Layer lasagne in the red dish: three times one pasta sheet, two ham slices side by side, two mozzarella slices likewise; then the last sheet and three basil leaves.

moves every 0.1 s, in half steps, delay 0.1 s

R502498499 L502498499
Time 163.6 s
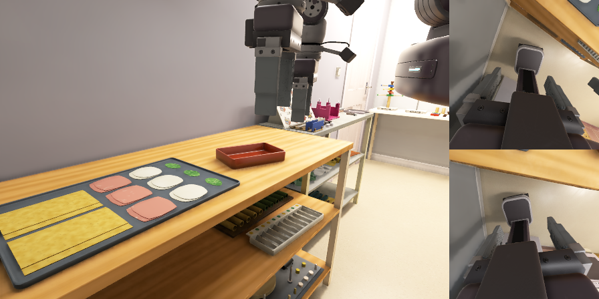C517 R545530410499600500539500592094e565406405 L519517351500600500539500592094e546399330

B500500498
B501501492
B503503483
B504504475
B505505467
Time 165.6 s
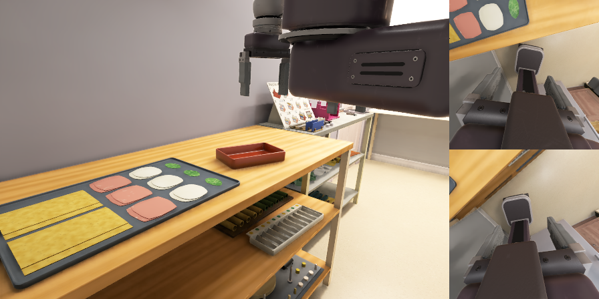C517 R590530436500600501595500530094e598406418 L528517418500600500595500530094e529399382

B512509428
B511509432
B510509437
B509508443
B508507449
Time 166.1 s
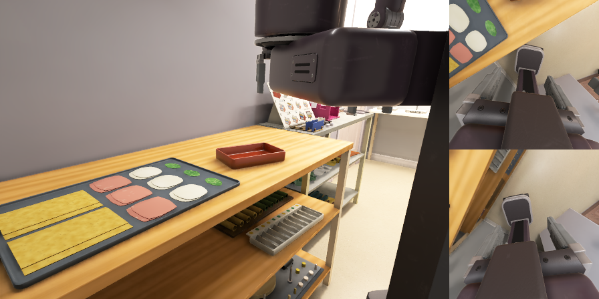C517 R605530436500600501600500506094e609406416 L540517433500600500600500506094e533399398

B507506456
B506505464
B505504472
B503503480
B502502488
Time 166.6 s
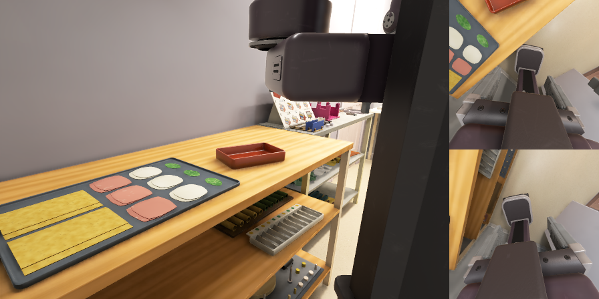C517 R611530435500600501600500496094e614406414 L547517439500600500600500495094e537399406

hold
hold
hold
hold
E504500
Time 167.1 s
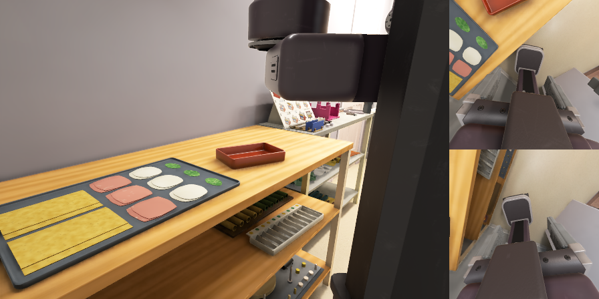C517 R612530434500600501600500495094e614406414 L547517439500600500600500494094e537399406

E521499
E550498
E584497
E614496
E634495
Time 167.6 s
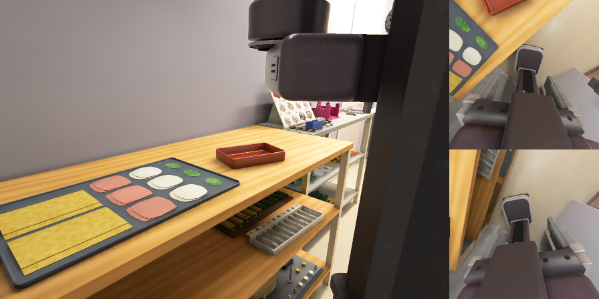C517 R612530434500600501600500495094e614406414 L547517439500600500600500494094e537399406

E642495
E635495
E615496
E583497
E548498
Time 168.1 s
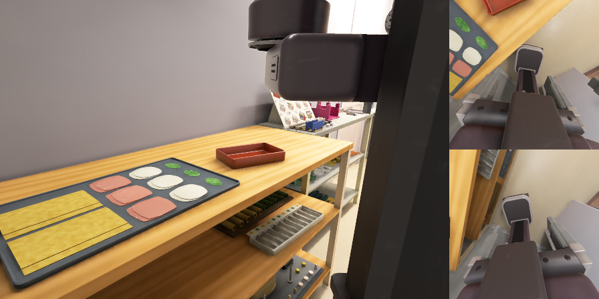C517 R612530434500600501600500495094e614406414 L547517439500600500600500494094e537399406

hold
hold
hold
hold
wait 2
L474506485500494500496
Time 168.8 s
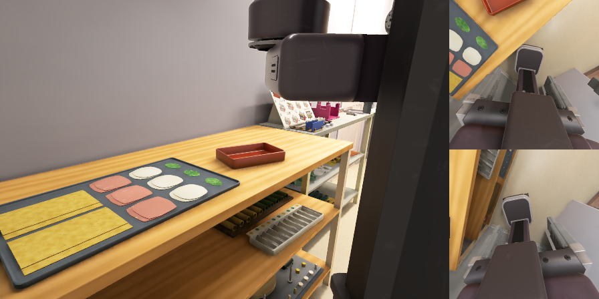C517 R612530434500600501600500495094e614406414 L547517439500600500600500494094e537399406

L446516471500486500490
L425524461500482500500
L414528456500478500494
L409528452500476500500
L409528452500476503494
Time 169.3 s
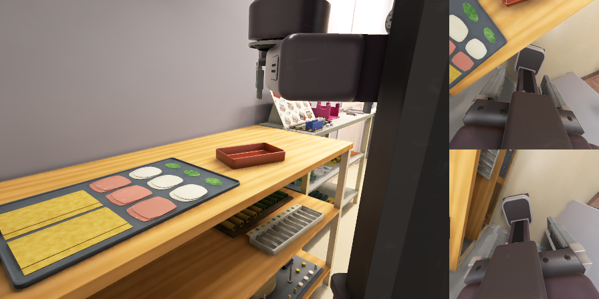C517 R612530434500600501600500495094e614406414 L530523431501600500600499510078e527400407

L412528454500478503500
L440520465499486501500
L475508483499494501500
hold
hold
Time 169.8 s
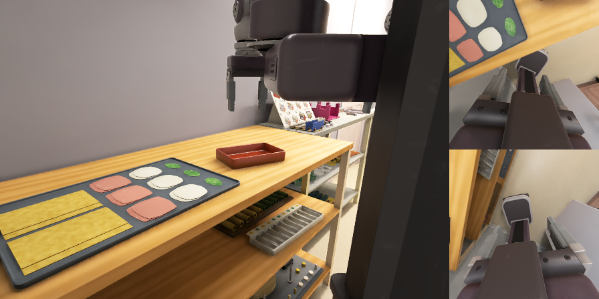C517 R611530434500600501600500495094e614406414 L515528423501600500597499523072e518403409

hold
hold
L498498496
L500498494
hold
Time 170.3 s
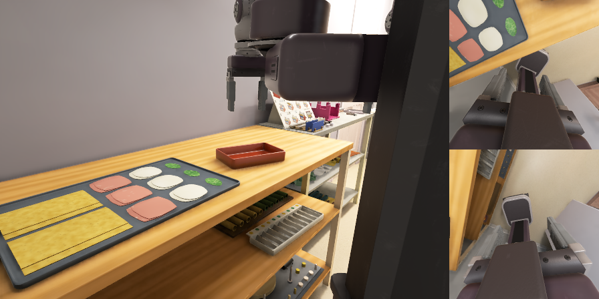C517 R612530434500600501600500495094e614406414 L515528423500600500597500523072e518403409

hold
hold
L473506497500494500495
L442514499500488500489
L421520499501484501500
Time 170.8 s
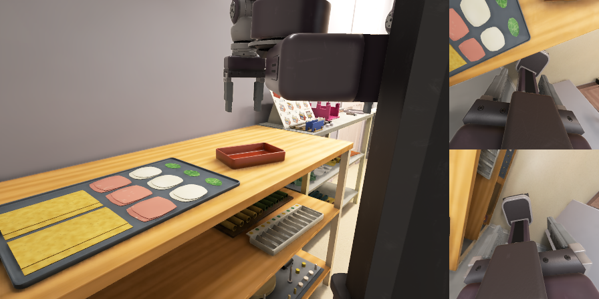C517 R612530434500600501600500495094e614406414 L507530423500600500596500528061e513404410

L408526496501480501493
L403528486500480500500
L404528479500482500495
L406530470501480501500
L410532460500478503495
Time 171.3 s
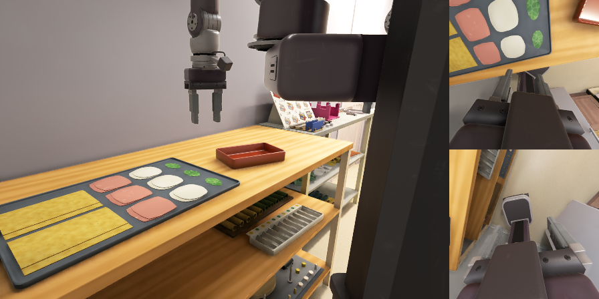C517 R612530434500600501600500495094e614406414 L483538420501600500590499544049e492412408

L415534451500476503500
L420534445500476503497
L423534440500478503500
L425534437500478503495
L427534435501478501500
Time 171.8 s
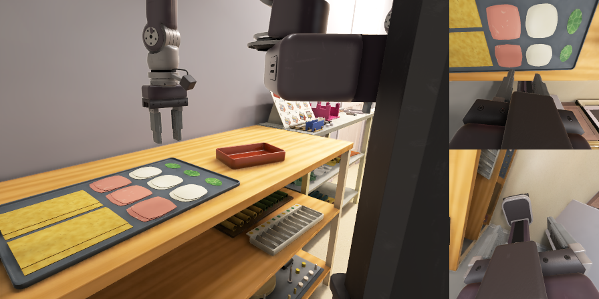C517 R611530434500600501600500495094e614406414 L459549404501600500577499564036e474422398

L429536435501478501496
L431542436499478501500
L433548440497480503500
L434556447499488501500
L439560454
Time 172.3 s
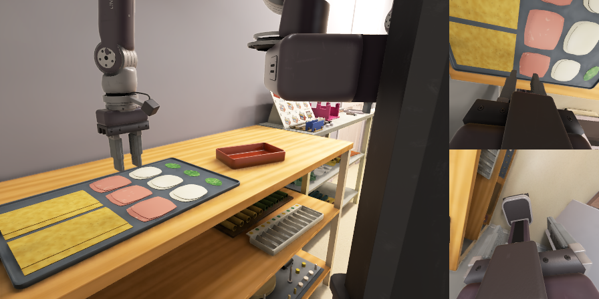C517 R611530434500600501600500495094e614406414 L442560390501600501567499575032e460436385

L453556466500498503500
L468544479
L485524490
hold
hold
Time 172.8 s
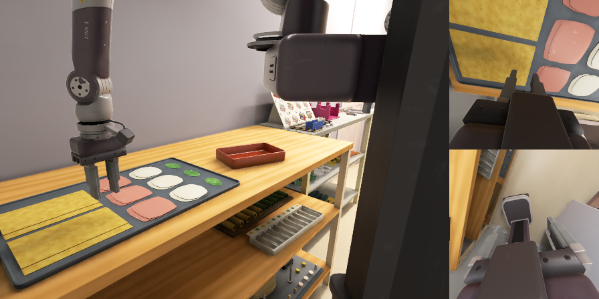C517 R611530434500600501600500495094e614406414 L435570385500600501566499575032e455446381

hold
hold
hold
L500498500
hold
L501498501
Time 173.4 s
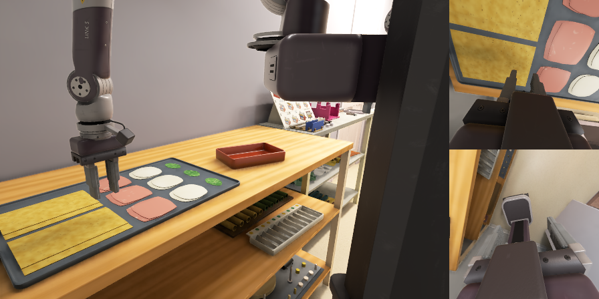C517 R611530434500600501600500495094e614406414 L434570385500600501566499575032e455446381

hold
hold
hold
L498522496
L495548493500502500500
L494556492
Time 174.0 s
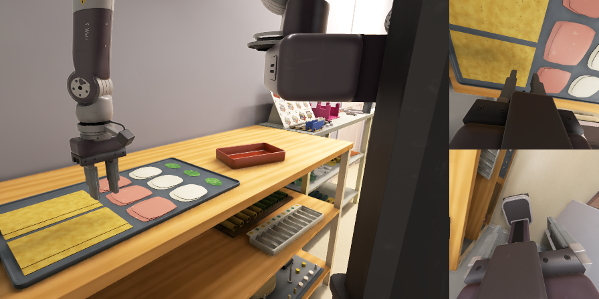C517 R612530434500600501600500495094e614406414 L434575384500600501566499575032e454451381

L494548492499502501500
L498528493
hold
hold
hold
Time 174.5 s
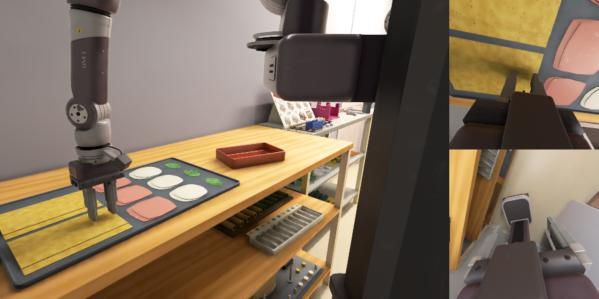C517 R611530434500600501600500495094e614406414 L433582383500600500567500574032e452458380

hold
L500498500
L500500500
L501506501
L504508501
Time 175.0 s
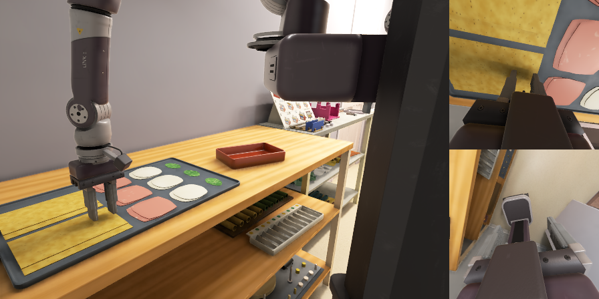C517 R611530434500600501600500495094e614406414 L433583384500600500567500574032e452459381

L503504500
L501502499
L501502499
L503504500
hold
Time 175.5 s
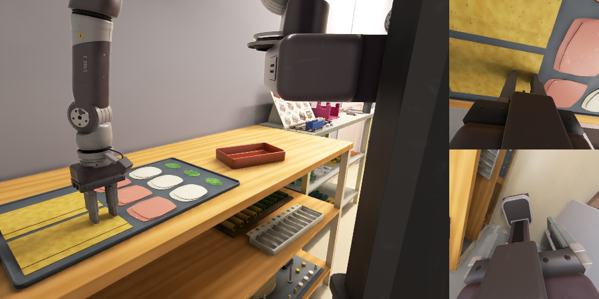C517 R612530434500600501600500495094e614406414 L433585384500600500567500574032e452460381

L503502500
hold
hold
L501502499500500500490
L500504497500500500490
L500504497500500500490
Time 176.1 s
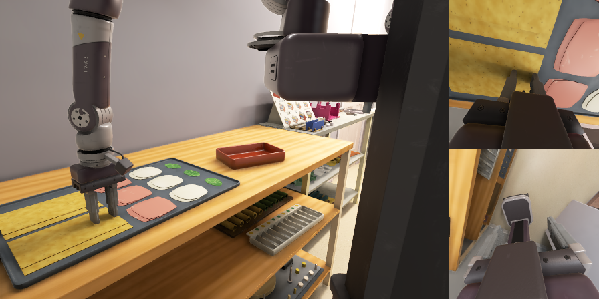C517 R612530434500600501600500495094e614406414 L433585384500600500567500574022e452460381

L500502497500500500490
L501502499500500500495
L501504499
hold
L501502499500500500495
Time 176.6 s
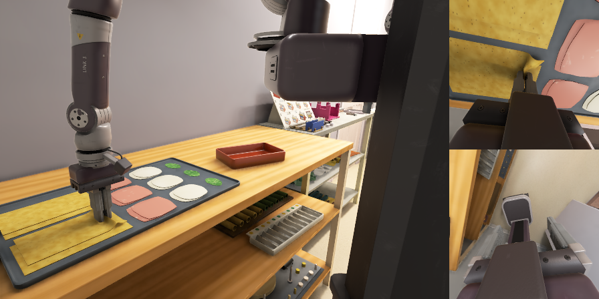C517 R612530434500600501600500495094e614406414 L432585383499600500567500574007e452460381

hold
L500502497
hold
hold
hold
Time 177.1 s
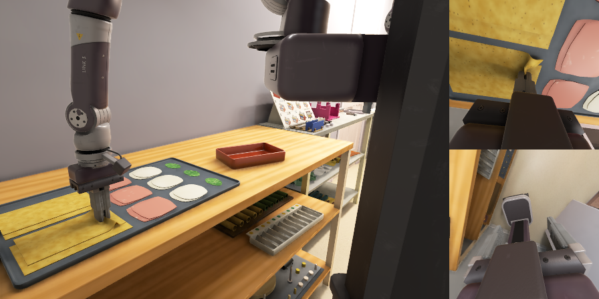C517 R612530434500600501600500495094e614406414 L432585383500600500567500574003e452461380

L503472500
L504440501
L506412502
L506396502
L507392504
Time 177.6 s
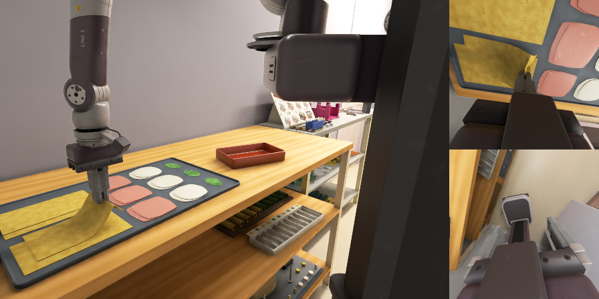C517 R612530434500600501600500495094e614406414 L433565384499600500567501574003e455444381

L509394508
L515396519
L525404532500502497500
L540426551500506497500
L554448569501510499500
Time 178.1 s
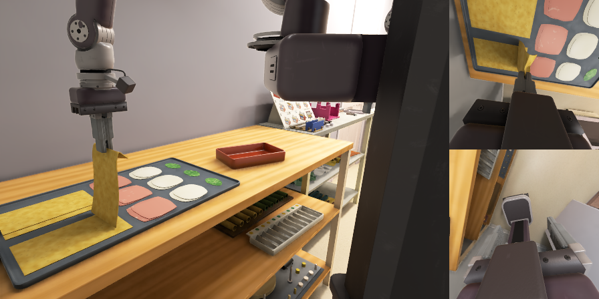C517 R611530434500600501600500495094e614406414 L438543391499600500568501573003e467422385

L563468580501512499500
L565482584501512499500
L563490585501510499500
L566492585501510499500
L566492585501510499500
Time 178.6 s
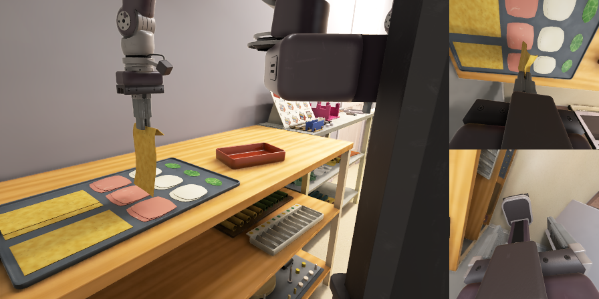C517 R611530434500600501600500495094e614406414 L454538414499600499575501566003e478416400

L568492584501510499500
L568490584503512500500
L568490584503512500500
L566490585501510499500
L566490585501510499500
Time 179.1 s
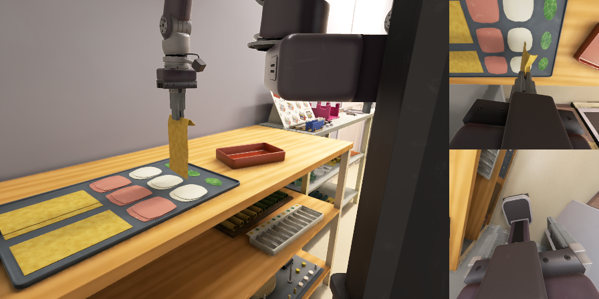C517 R612530434500600501600500495094e614406414 L474536439499600499582501558003e491415414

L566490585501510499500
L566492585501510499500
L566492585501512499500
L566492585501514499500
L566496585501510499500
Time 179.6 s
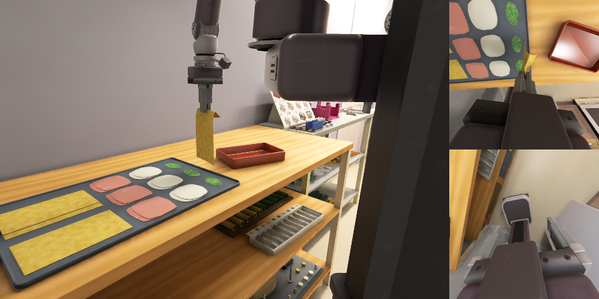C517 R612530434500600501600500495094e614406414 L489534460499600499587501549003e504418426

L565498584503506500500
L565500584503504500500
L563500583501504499500
L554502569501504499500
L542502553
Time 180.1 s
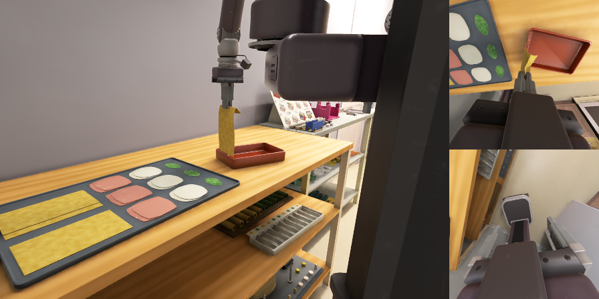C517 R612530434500600501600500495094e614406414 L507535483499600499589501546003e514425436

L523500528503502500500
hold
hold
hold
hold
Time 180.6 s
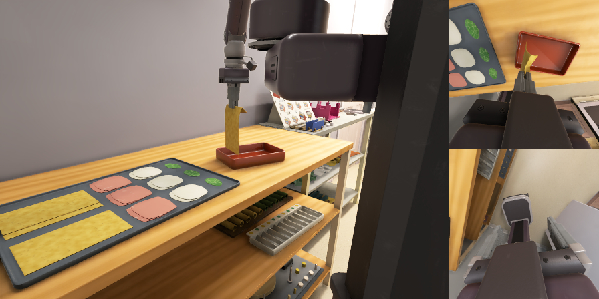C517 R612530434500600501600500495094e614406414 L508535485500600500589500545003e516427438

L501498499
L503506500
L506526508
L512546516
L524556521
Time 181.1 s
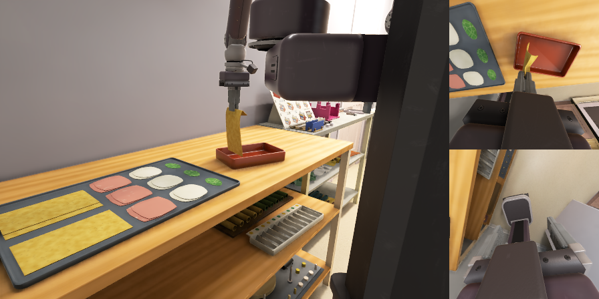C517 R612530434500600501600500495094e614406414 L510542488500600500589501545003e516432441

L535558523
L547556525
L555554525
L560554526
L560556529
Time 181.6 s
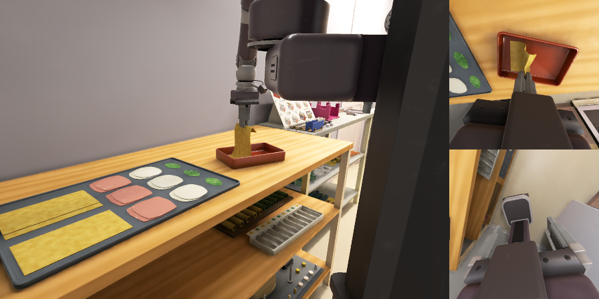C517 R612530434500600501600500495094e614406414 L522557495499600499589501545003e524448448

L558556528
L558556528
L560556529
L557554526
L551550524
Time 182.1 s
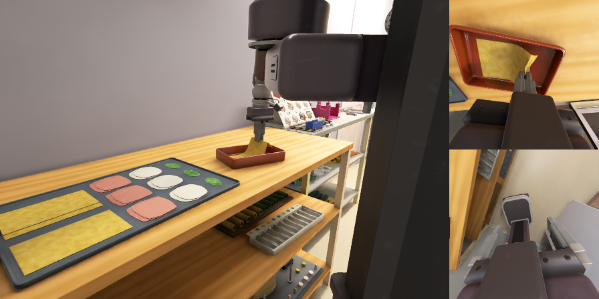C517 R612530434500600501600500495094e614406414 L539574504499600499589501545003e533470451

L539544519
L516536506
L498530496
L488528492
L488524492
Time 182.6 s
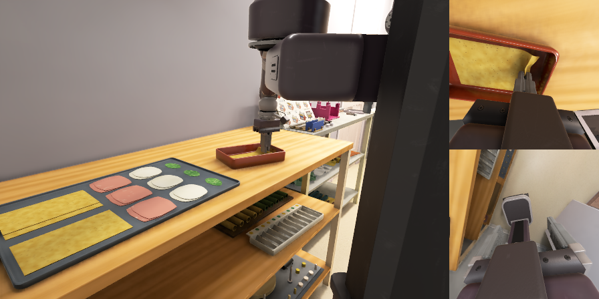C517 R612530434500600501600500495094e614406414 L541583505500600500589500545003e535485449

L494514495
hold
hold
hold
L501498496499500499513
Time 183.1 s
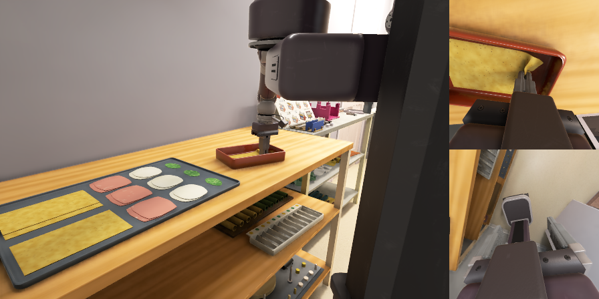C517 R612530434500600501600500495094e614406414 L541584505500600501589500545003e534486449

L503496497499500499529
L504496498
L506496500
hold
hold
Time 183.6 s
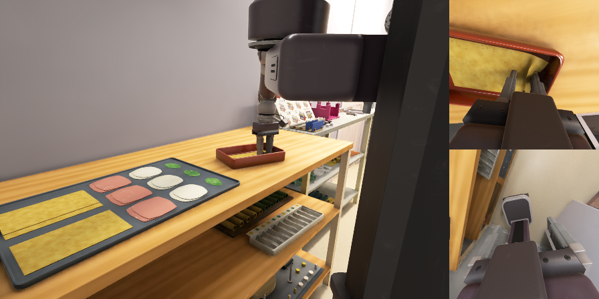C517 R612530434500600501600500495094e614406414 L542584505500600500589500545032e535487448

L500496497
hold
hold
hold
L500498494
hold
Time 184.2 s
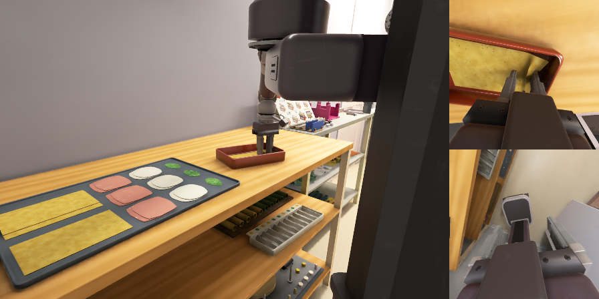C517 R612530434500600501600500495094e614406414 L542584505500600500589500545032e535486449

hold
hold
L500466497
L498434493
L486422477500498500500
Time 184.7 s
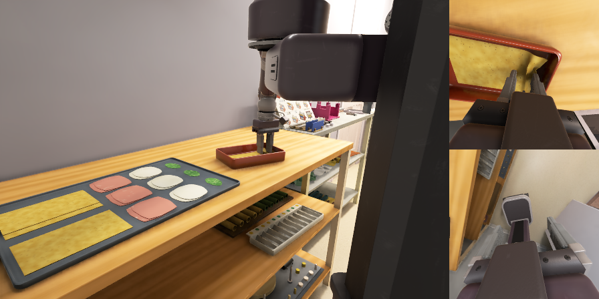C517 R612530434500600501600500495094e614406414 L541577505500600500589500545032e535477450

L469430454500494500500
L449454431499492501500
L435484416499492501500
L432498411497492500500
L431500409497492500500
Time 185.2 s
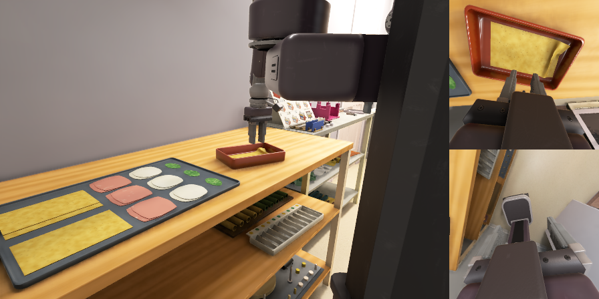C517 R612530434500600501600500495094e614406414 L528568487500600501586500551032e527453447

L432502411500492500500
L432502411500490500500
L432500408499490501500
L431500409499490501500
L432502411499492501500
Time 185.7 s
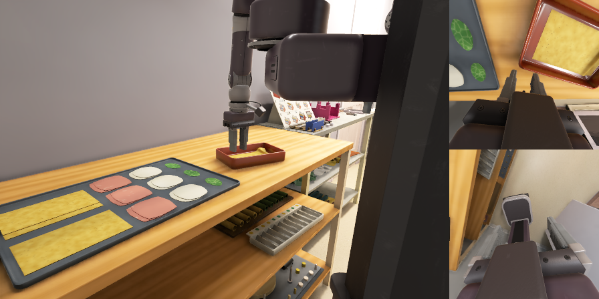C517 R612530434500600501600500495094e614406414 L507569461500600501581499559032e513445441

L434502412499492501500
L432500411499490501500
Re501500499 L432500411500490500500e426492472
L433502409499492499500e421496465
L434502412499492499500e425500449
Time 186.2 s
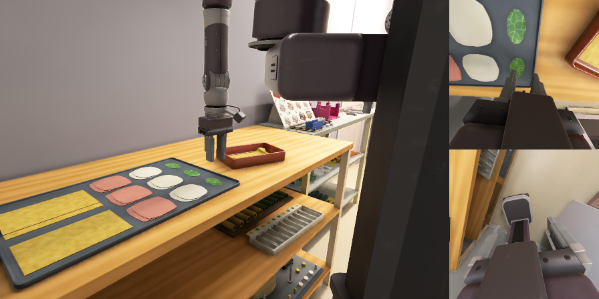C517 R612530434500600501600500495094e614406414 L491570440500600501576499564032e493443433

L431500415499490501500e427500438
L432498414499490501500e431500433
Re500500500 L434500412499492501500e424502432
L435504411499492501500
L435510413499490501500
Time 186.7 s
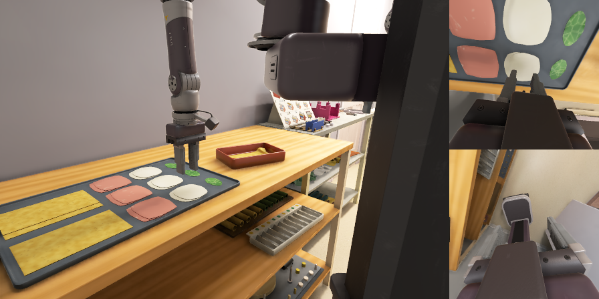C517 R612530434500600501600500495094e614406414 L472570416501600500571500571032e473443415

L437516415499488501500
L440530417
L443542426
L457546440
L472542459
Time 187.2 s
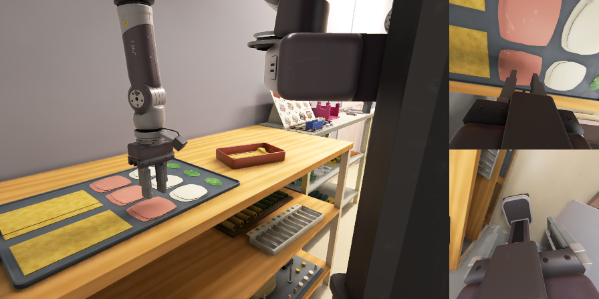C517 R611530434500600501600500495094e614406414 L456579396501600500567500574032e458452395

L486526480
L497508495501500501500
hold
hold
hold
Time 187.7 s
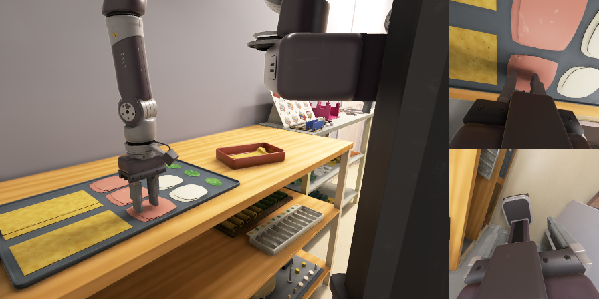C517 R612530434500600501600500495094e614406414 L454583394500600500567500574032e457456392

L501498499
hold
L503498500
hold
L503498500
hold
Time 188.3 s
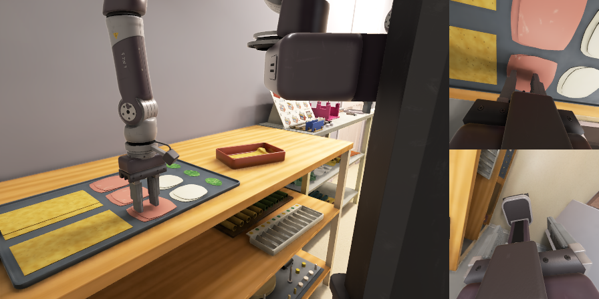C517 R612530434500600501600500495094e614406414 L454583394500600500567500574032e457456392

hold
L503506500
L503514500499498501500
L503510500
L503502500500500500500
hold
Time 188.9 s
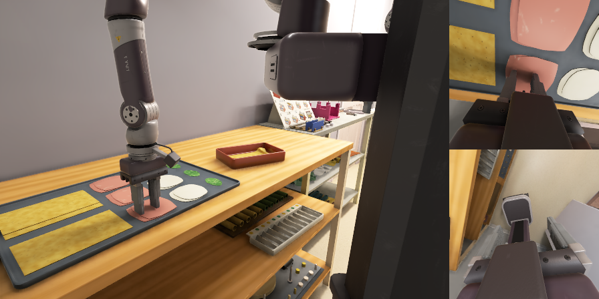C517 R612530434500600501600500495094e614406414 L454585394500600500567500575032e457458393

hold
L503504500500500500490
L503504500500500500490
L504504501500500500490
L504504501500500500490
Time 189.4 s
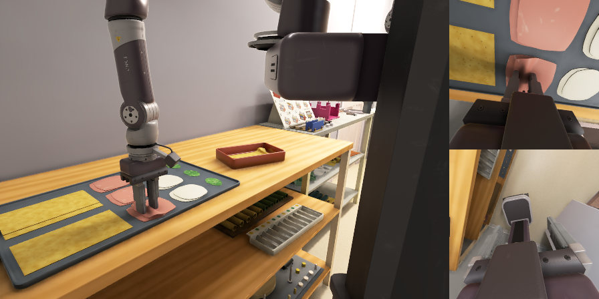C517 R612530434500600501600500495094e614406414 L455585394500600500566500575021e457458393

L503504500500500500494
L503504500500500500495
hold
hold
L504502501
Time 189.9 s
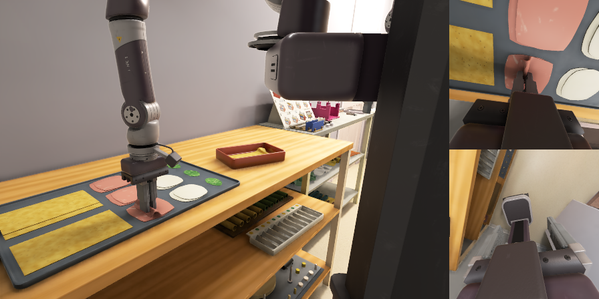C517 R612530434500600501600500495094e614406414 L455585394500600500566500575008e457458393

hold
L503502500500500500495
hold
hold
L509474508
